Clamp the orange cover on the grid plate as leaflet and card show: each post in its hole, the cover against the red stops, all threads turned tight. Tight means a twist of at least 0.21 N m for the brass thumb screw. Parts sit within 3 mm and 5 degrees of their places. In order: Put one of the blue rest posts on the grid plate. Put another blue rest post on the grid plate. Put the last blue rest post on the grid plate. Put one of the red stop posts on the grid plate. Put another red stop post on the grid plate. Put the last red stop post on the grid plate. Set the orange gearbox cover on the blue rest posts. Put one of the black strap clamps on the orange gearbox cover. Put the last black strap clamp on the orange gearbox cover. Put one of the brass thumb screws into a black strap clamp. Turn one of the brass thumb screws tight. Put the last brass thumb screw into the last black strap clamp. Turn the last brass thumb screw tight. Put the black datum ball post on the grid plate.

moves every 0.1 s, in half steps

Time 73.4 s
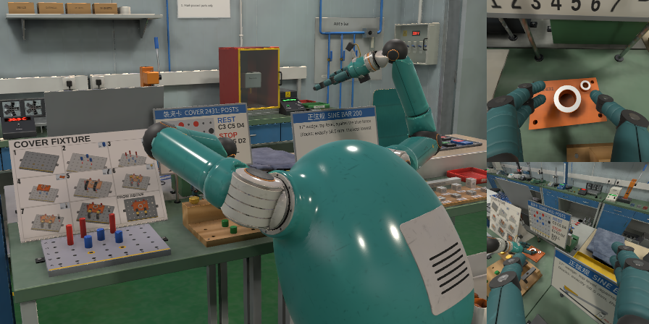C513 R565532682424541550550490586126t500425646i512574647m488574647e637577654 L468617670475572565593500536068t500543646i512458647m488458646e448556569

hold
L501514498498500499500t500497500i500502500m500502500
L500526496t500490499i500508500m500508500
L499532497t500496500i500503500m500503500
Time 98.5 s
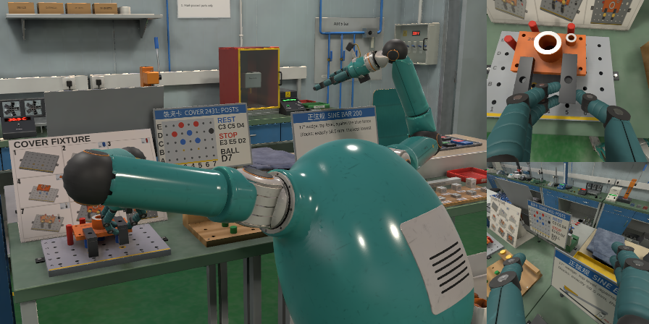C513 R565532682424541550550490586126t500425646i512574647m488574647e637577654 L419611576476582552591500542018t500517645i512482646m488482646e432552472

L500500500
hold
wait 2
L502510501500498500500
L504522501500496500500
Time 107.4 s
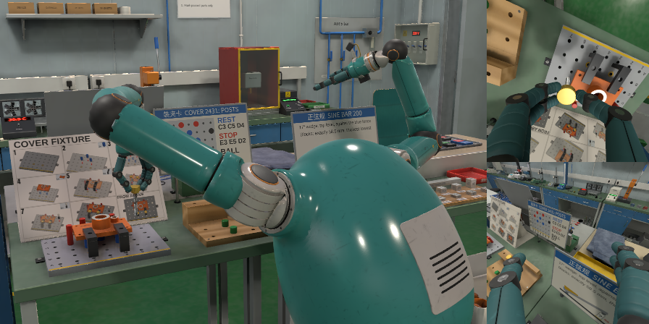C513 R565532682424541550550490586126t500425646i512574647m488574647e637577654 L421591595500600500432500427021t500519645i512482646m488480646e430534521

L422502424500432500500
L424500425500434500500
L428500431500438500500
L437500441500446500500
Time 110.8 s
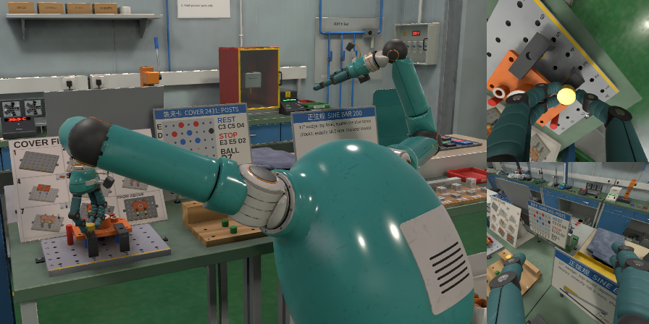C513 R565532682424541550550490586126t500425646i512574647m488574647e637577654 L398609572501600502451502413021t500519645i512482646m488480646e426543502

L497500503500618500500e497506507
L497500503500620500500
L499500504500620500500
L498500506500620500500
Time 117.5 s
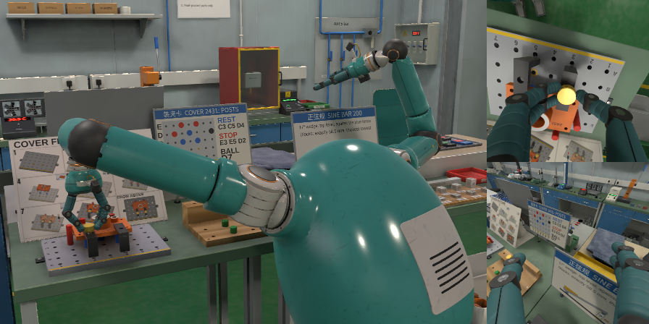C513 R565532682424541550550490586126t500425646i512574647m488574647e637577654 L398609573502600501412502453022t500520644i512482646m488480646e425544503

L498500506500620500500i500510497
L498500506500620500500e499504508
L500500506500620500500
L502500507499620502500
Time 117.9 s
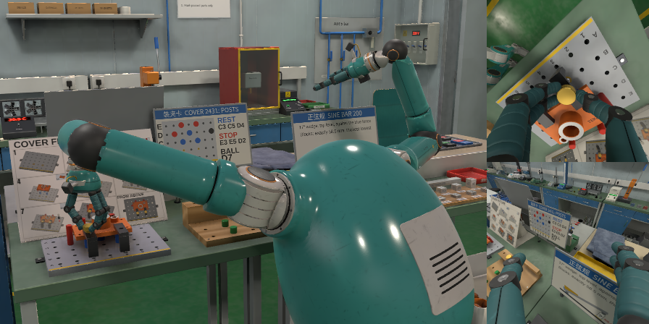C513 R565532682424542550550490586126t500425646i512574647m488574647e637577654 L398609573502600499408503539021t500519644i512482646m488480646e424546505

L502500507500620500500
L504500506500620500500e499502504
L504500506500620500500
L507500505500620500500
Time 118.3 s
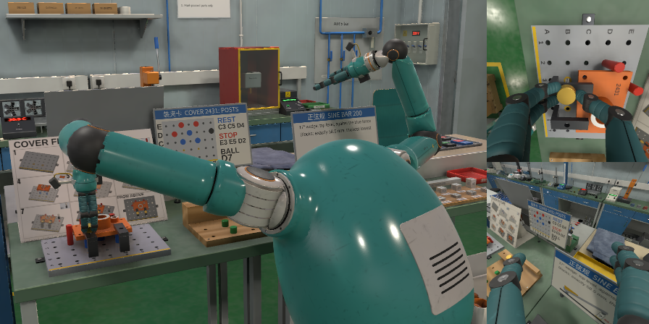C513 R565532682424541550550489586126t500425646i512574647m488574647e637577654 L398609574500600497474503596021t500519644i512482646m488480646e424547505

L507500505500620500500
L507500503500620500500e500502496
L507500503500620500500e500500494
L506500500500620500500e499504491
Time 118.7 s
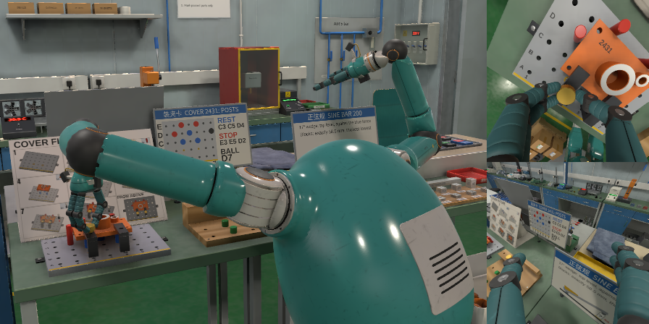C513 R565532682424542550550490586126t500425646i512574647m488574647e637577654 L398609574497600498559503581021t500519644i512482646m488480647e424548504

L506500500501620498500
L507500498499620497500t500490496
L505500498498620499500e501500492
L503500497500620500500
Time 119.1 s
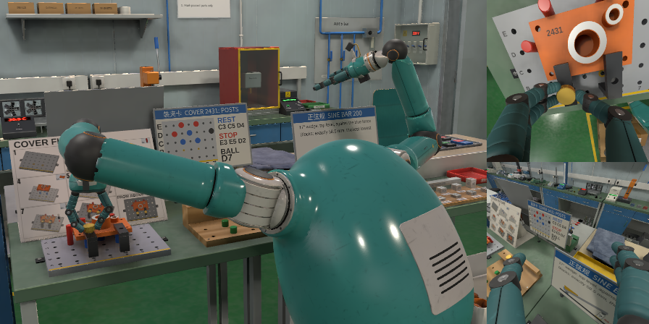C513 R564532682424542550550490586126t500425646i512574647m488574647e637577654 L399609574497600500600503504021t500519644i512482646m488480647e423550503

L503500497500620500500
L501500496500612500500t500493498i500507498m500508498
L501500498500570500500t500498499i500502499m500503499
L503500499500526500500t500501500i500499500m500499500
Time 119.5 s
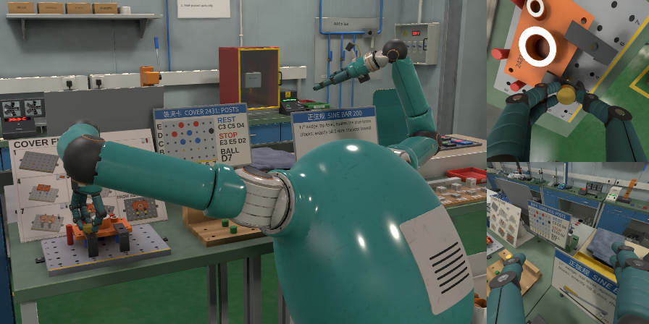C513 R565532682424542550550490586126t500425646i512574647m488574647e637577654 L399609573497600502576503436022t500520645i512482646m488479647e423551501

Lt500502500i500498500m500498500
Lt500503500i500497500m500497500
Lt500503500i500497500m500497500
hold
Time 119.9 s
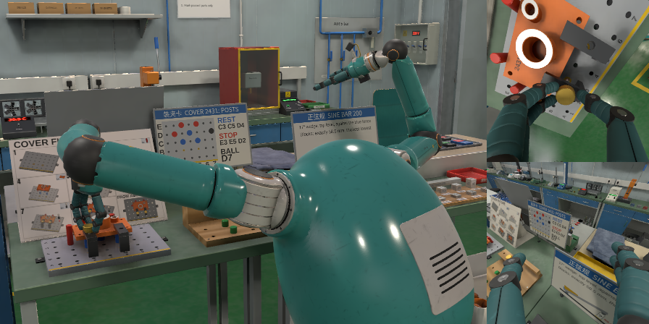C513 R565532682424541550550490586126t500425646i512574647m488574647e637577654 L399609573497600502575503434029t500523645i512478646m488475647e423551500

hold
Lt500502500i500498500
hold
Lt500502501
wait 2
L499500502500450500500
L499500502500400500500e501492509
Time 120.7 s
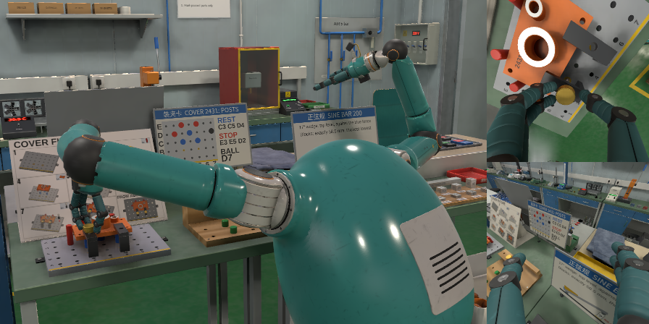C513 R565532682424541550550490586126t500425646i512574647m488574647e637577654 L399609573497600502584503446034t500526646i512475646m488475647e423551501

L500500504500382500500
L500500504500382500500
L499500502500380500500e503490510
L497500501502380501500
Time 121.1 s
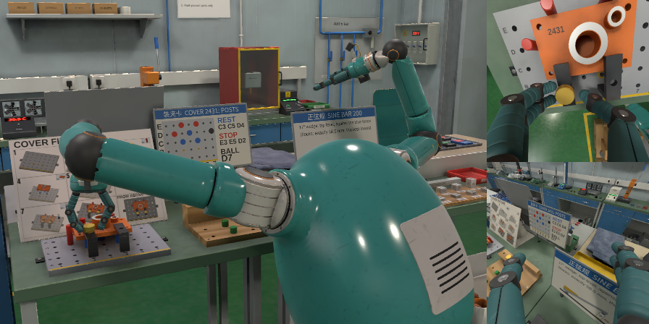C513 R565532682424542550550490586126t500425646i512574647m488574647e637577654 L399610574497600499595503531034t500526646i512475646m488475647e423549503

L497498503502380501500
L497500503500380500500
L497502501500382500500e503490510
L496502499500382500500
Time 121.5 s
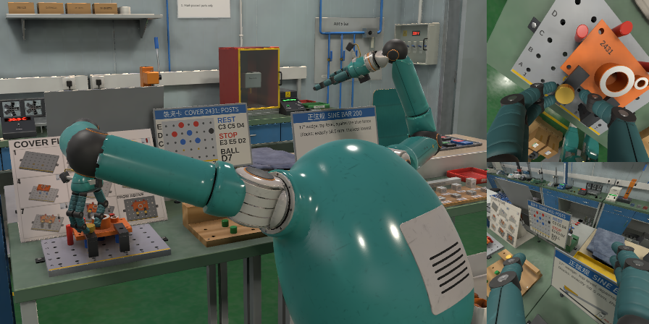C513 R565532682424542550550490586126t500425646i512574647m488574647e637577654 L399610574499600497535503594034t500526646i512475646m488475647e424548505

L496498500502380501500
L498500499502380501500
L498500499500380500500e504490501
L497500497500380500500
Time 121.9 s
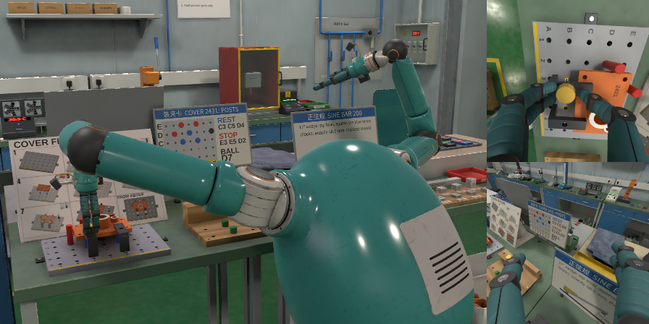C513 R565532682424541550550489586126t500425646i512574647m488574647e637577654 L398610574501600498448502586034t500526646i512475646m488475647e424547506

L499498497500380500500
L500500496500382500500
L500500496500382500500
L500500496502380501500e503492493
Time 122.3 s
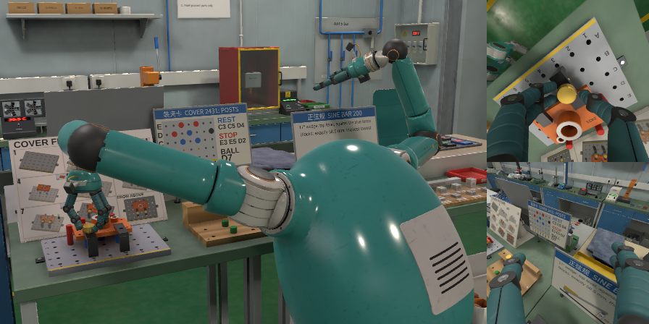C513 R565532682424541550550490586126t500425646i512574647m488574647e637577654 L398609573502600499401502513034t500526646i512475646m488475647e424546505

L501500498502380501500
L501500496500380500500
L503502497500380500500e504490495
L503500499500380500500
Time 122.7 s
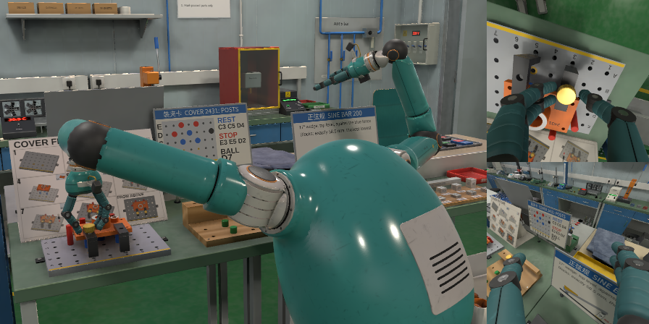C513 R565532682424541550550490586126t500425646i512574647m488574647e637577654 L398610573501600501428502430034t500526646i512475646m488475647e425544503

L504498500502382501500
L503500499500390500500t500495500i500504500m500505500e506488496
L503500499501430498500m500506500
Lt500495500i500504501m500506500
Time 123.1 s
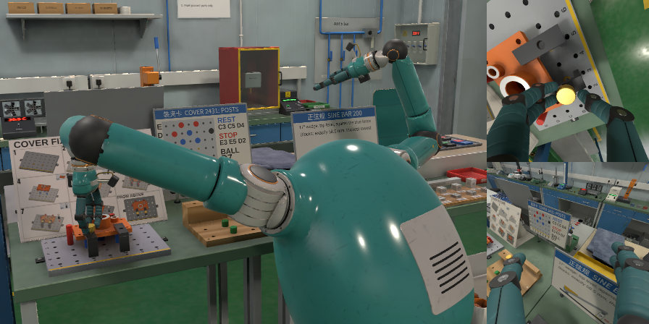C513 R565532682424541550550490586126t500425646i512574647m488574647e637577654 L399609573500600502494502400027t500522646i512478646m488478647e426542502

L500500500500496500500t500498499i500501500m500502499
Lt500494498i500503499m500505498
Lt500493497i500505498m500506498
L500500500500508500500t500495498i500503499m500505498
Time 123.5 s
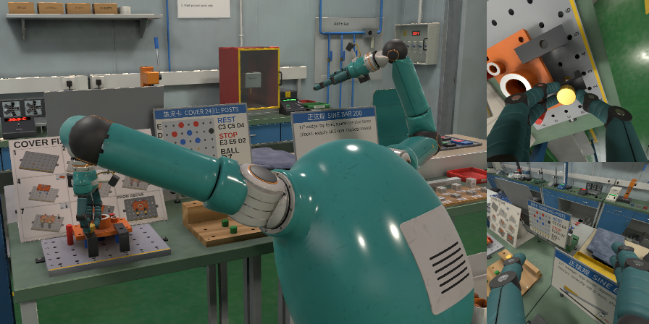C513 R565532682424541550550490586126t500425646i512574647m488574647e637577654 L399610573500600502495502400022t500520645i512481646m488479647e426542502

L498500499500550500500t500493498i500504499m500507498
L496500500500594500500t500492498i500504499m500508498
L496500500500616500500t500490497i500506498m500509497
L497500503500620500500e497506507
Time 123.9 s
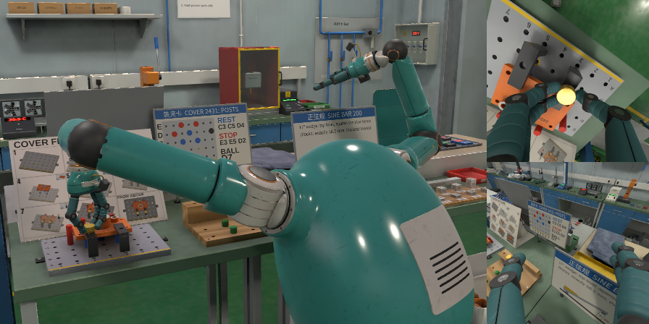C513 R565532682424541550550490586126t500425646i512574647m488574647e637577654 L398610572501600502432502426021t500519645i512481646m488480646e425544502

L496500505500620500500t500489496i500507498m500510497
L498500506500620500500t500488496m500511497
L498500506500620500500i500507498
L500500506500620500500e498502510
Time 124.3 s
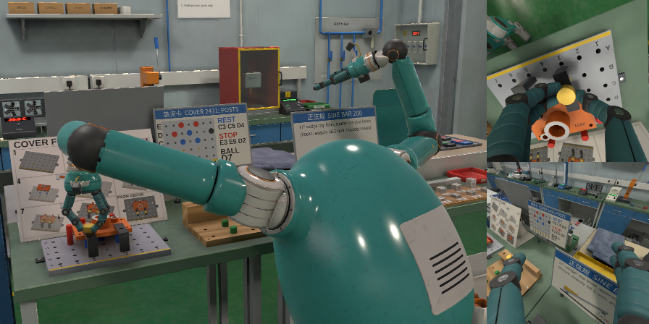C513 R565532682424541550550490586126t500425646i512574647m488574647e637577654 L398610573503600500400503507021t500519645i512482646m488480646e424546504

L502500507499620502500t500489496m500510497
L502500507500620500500
L503500508500620500500t500491496i500506498m500509497
L504500506500620500500t500491497e498504506
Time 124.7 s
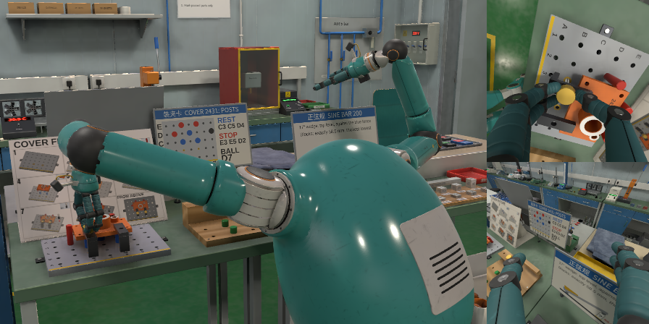C513 R565532682424541550550489586126t500425646i512574647m488574647e637577654 L397610573501600498443502582021t500519645i512482646m488480646e424547505

L506500507500620500500t500492497i500505498
L507500505500620500500t500491497i500506498
L507500503500620500500e499502497
L507500503500620500500e500502496
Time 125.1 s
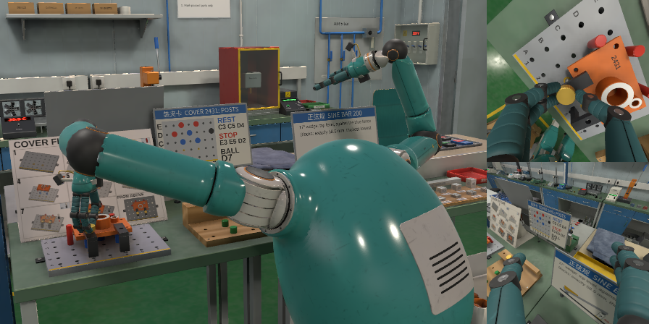C513 R565532682424541550550489586126t500425646i512574647m488574647e637577654 L398610574498600497529503596021t500519645i512481646m488479646e424548505

L508500501500620500500t500490496i500507498m500511497e498506493
L506500500498620499500e500502494
L507500498498620499500
L505500498500620500500
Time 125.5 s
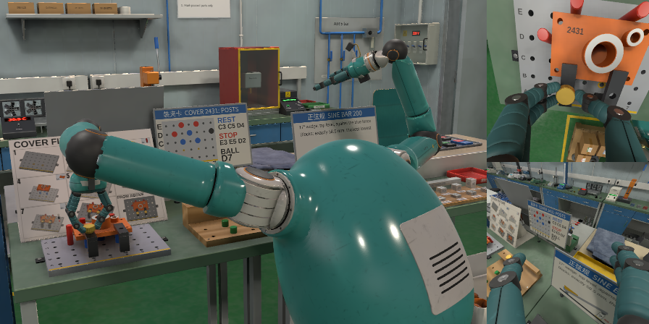C513 R565532682424542550550490586126t500425646i512574647m488574647e637577654 L399610574497600499593504537021t500518645i512481646m488479647e424549504

L503500497501620498500
L503500497499620497500
L501500496498620499500e501500492
L501500496500612500500t500493498i500506499m500509498
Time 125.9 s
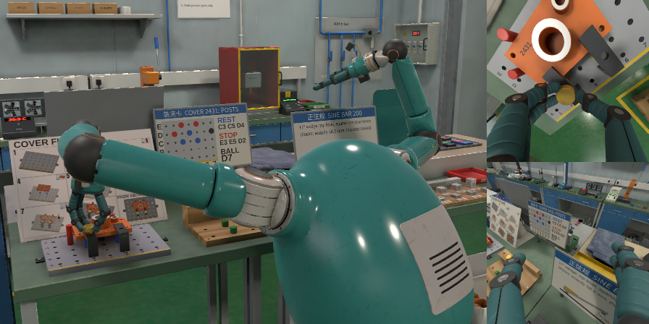C513 R565532682424541550550490586126t500425646i512574647m488574647e637577654 L399610573497600501587503451021t500518645i512481646m488479647e423550502

L501500498500570500500t500498499i500502499m500503499
L500500500500526500500t500501500i500499500m500499500
Lt500502500i500498500m500498500
Lt500503500i500496500m500496500
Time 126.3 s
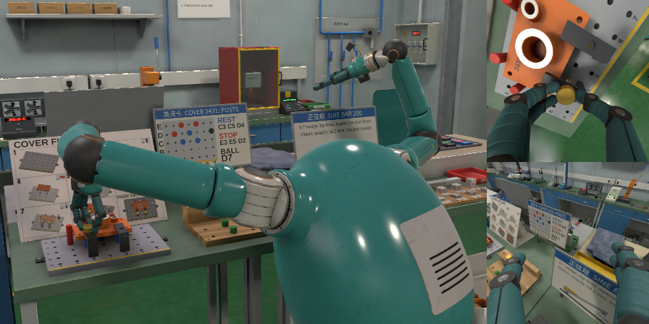C513 R565532682424541550550490586126t500425646i512574647m488574647e637577654 L399610573497600502575503434025t500520645i512480646m488477647e423551501

Lt500503500i500496500
Li500498500m500497500
Lt500503500i500498500m500499500
L500500500500492500500t500503500
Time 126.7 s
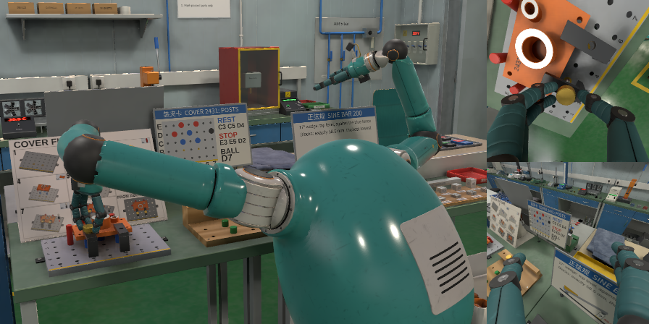C513 R565532682424541550550490586126t500425646i512574647m488574647e637577654 L399610573498600502575503434031t500524645i512476646m488474647e423551501

L500500500500450500500m500501500
L501500503500406500500
L500500504500384500500e502494507
L499500504500380500500
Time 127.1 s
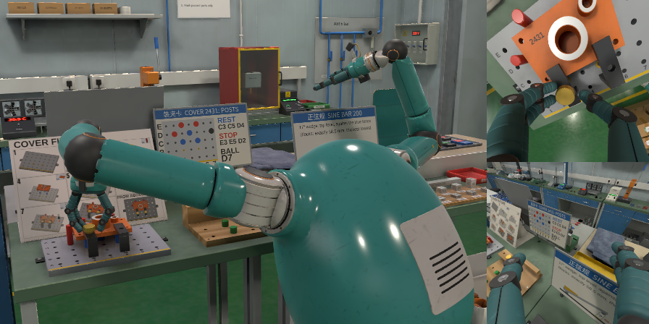C513 R565532682424542550550490586126t500425646i512574647m488574647e637577654 L399610574497600500600503498033t500526645i512476646m488475647e423550502

L499498504502380501500i500499501
L499500502502380501500e502488511
L497500501500380500500
L497500503500382500500
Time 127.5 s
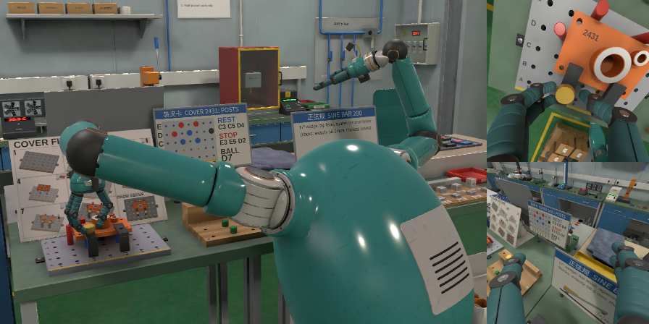C513 R565532682424541550550490586126t500425646i512574647m488574647e637577654 L399610574498600498564503577034t500526645i512475647m488475647e424549504

L497500501500382500500
L496500500502380501500
L496500499502380501500e503490503
L498500499500380500500
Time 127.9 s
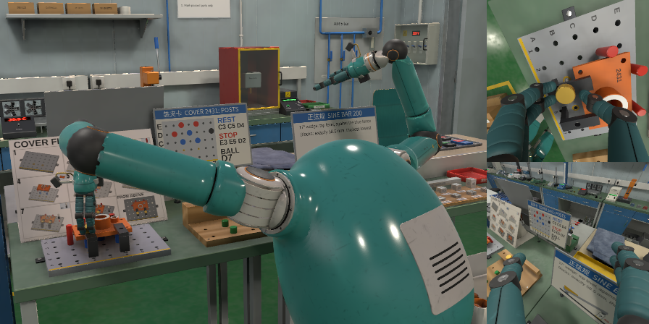C513 R565532682424542550550490586126t500425646i512574647m488574647e637577654 L398610574500600498480502598034t500526645i512475647m488475647e424548505

L498498499500380500500
L497500497500380500500
L498502495500382500500e504490495
L500500496500382500500
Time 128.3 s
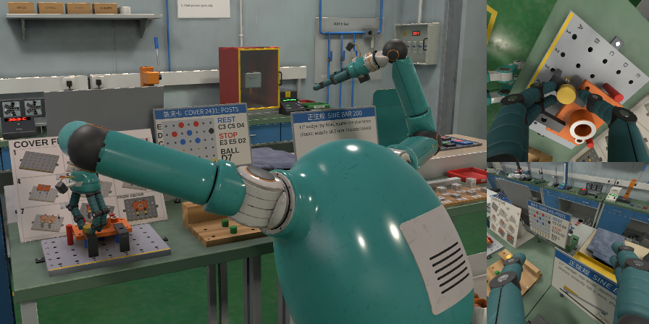C513 R565532682424541550550489586126t500425646i512574647m488574647e637577654 L398610573502600499411502545034t500526645i512475647m488475647e424546505

L501498498502380501500
L500500496500380500500
L500500496500380500500
L501500498500380500500e505490493
